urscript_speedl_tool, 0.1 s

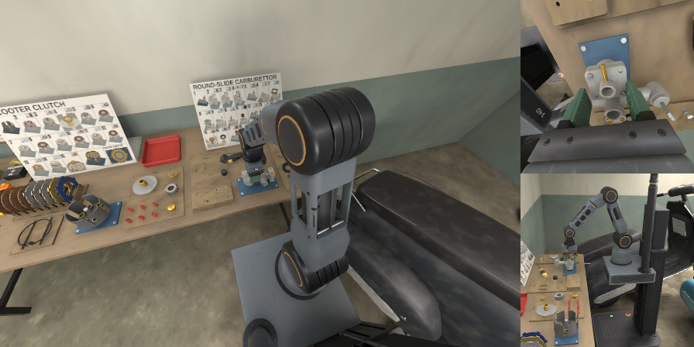R -29 568 421, -2 100 0, -27 -1 96, 56. Base. Head -17 54. Camera 650, 0 80 59, 100 0 0

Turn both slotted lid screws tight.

speedl(in_tool([-0.049, 0.019, -0.002, 0.00, 0.00, 0.00]), a=5)
rq_move(108)
set_base([0.000, 0.000, 0.00])
set_head([0.00, 0.00])
